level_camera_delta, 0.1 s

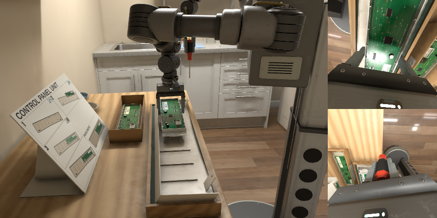R 126 236 1353, 1 100 0, 96 -1 29, 28. L 17 432 1014, 1 100 -1, -100 1 -3, 89. Base. Camera 516, -1 38 92, 100 3 0

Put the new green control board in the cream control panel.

R500499500500500500472 L500505500500500500490 B500500500
